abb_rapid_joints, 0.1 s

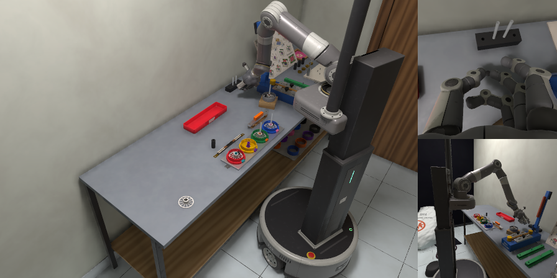R joints -28 57 -28 111 -21 -29 141, 703 33 877, 60 1 -80, 8 -100 5, 7, tips 0 -15 176, 30 37 179, 0 15 175, -30 -25 126. Torso joints 876. Base. Camera -777 1211 1949, 66 -41 -62, -53 -85 0
MoveAbsJ [-27.7,57.4,-27.5,111.5,-20.7,-29.3,141.4], vmax, fine, tool0;
g_MoveTo 6.9;
Set_thumb [0.0,-15.0,176.4];
Set_index [30.3,36.5,178.6];
Set_middle [0.0,15.1,174.8];
Set_ring [-30.3,-25.0,125.6];
Set_torso [875.9];
Set_base [0.0,0.0,0.0];

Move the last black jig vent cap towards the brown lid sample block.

MoveAbsJ [-28.0,58.3,-26.6,115.7,-19.8,-39.6,138.0], vmax, fine, tool0;
g_MoveTo 0.0;
Set_thumb [0.0,-9.7,174.2];
Set_index [30.3,36.7,178.4];
Set_middle [0.0,9.1,172.5];
Set_ring [-30.3,-25.1,126.2];
